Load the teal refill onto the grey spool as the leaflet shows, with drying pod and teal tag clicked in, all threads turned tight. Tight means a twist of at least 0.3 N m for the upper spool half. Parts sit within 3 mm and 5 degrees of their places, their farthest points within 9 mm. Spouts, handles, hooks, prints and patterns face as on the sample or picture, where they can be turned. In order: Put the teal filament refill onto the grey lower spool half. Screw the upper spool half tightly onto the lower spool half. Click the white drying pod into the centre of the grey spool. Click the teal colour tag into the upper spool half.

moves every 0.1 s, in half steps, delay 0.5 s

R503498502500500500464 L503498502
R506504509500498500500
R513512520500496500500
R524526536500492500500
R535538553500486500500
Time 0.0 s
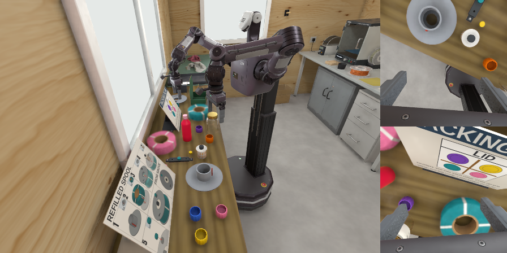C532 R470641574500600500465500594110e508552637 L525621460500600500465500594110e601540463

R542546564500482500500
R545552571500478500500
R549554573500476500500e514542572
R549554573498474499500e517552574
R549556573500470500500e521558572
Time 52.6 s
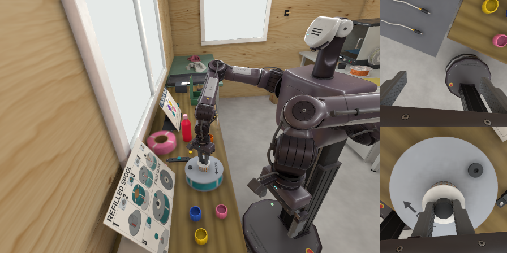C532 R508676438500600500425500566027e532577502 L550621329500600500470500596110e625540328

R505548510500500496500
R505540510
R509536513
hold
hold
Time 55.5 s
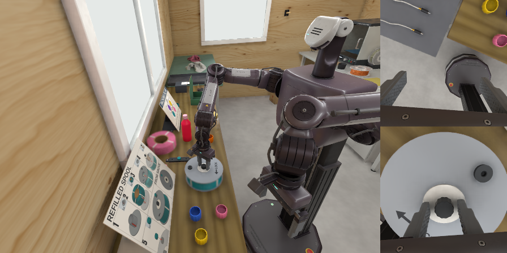C532 R508684438500600500425500566041e531581500 L550621329500600500470500596110e625540328

R502482501
R499466502500500500493
R489462514
R474470531
R453488553500502500500
R436506568
R431516572500502500500e503504514
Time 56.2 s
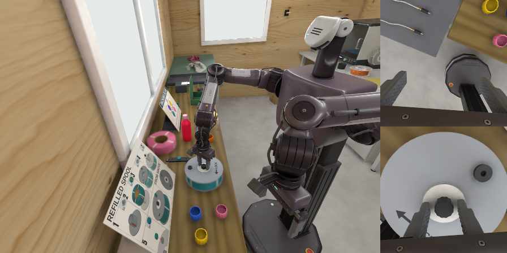C532 R507683438500600500425500566041e531581501 L550621329500600500470500596110e625540328

R430520574500504500500
R431522572
R434524572500502500500
R440526566e493534489
R449528555502502501500e491536487
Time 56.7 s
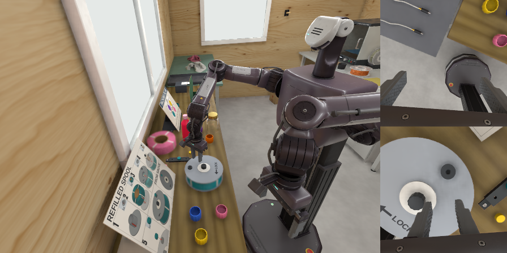C532 R497678448500600500426500567034e533579507 L550621329500600500470500596110e625540328

R467528538e492530483
R483522520499502502500e496520483
R496512507
hold
hold
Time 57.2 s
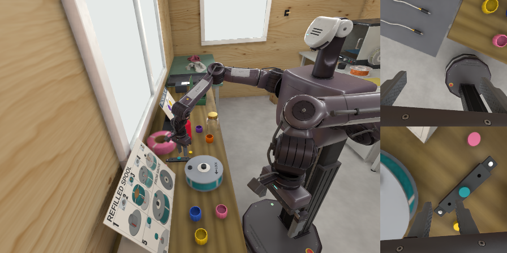C532 R478684467501600500427501569034e532584508 L550621329500600500470500596110e625540328

hold
R499510502
R499524502
R502530501502500501500
R502528501
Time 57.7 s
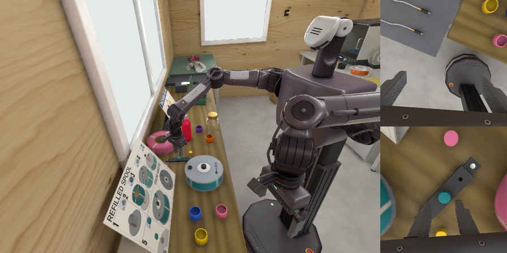C532 R472690473500600500428501570034e532588507 L550621329500600500470500596110e625540328

R502524501
R503520502
R503510502
hold
hold
